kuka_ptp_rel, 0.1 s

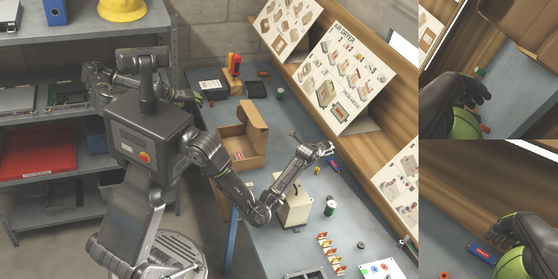R joints 4 42 27 104 43 -62 18, 501 -500 991, 43 13 -89, 85 -40 35, 64, tips 15 7 124, 21 86 126, 4 87 125, -12 87 122, -28 89 109. L joints 72 61 -91 129 20 -38 46, 460 115 972, 44 -11 -89, -59 71 -38, 65, tips 15 -7 124, 21 -87 125, 4 -87 125, -13 -87 122, -27 -89 109. Torso joints 453. Base. Camera -771 -728 2121, 64 38 -67, 55 -84 4

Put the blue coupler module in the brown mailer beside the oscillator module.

R: PTP_REL {A1 2.28, A2 -0.42, A3 -2.22, A4 -3.13, A5 -2.98, A6 1.34, A7 0.56}
R: GRIP(63.9)
L: PTP_REL {A1 0.16, A2 -0.52, A3 -0.10, A4 -0.55, A5 0.33, A6 -0.03, A7 -0.16}
L: GRIP(65.3)
SET_base({forward 0.0, left -0.1, turn_left -0.20})
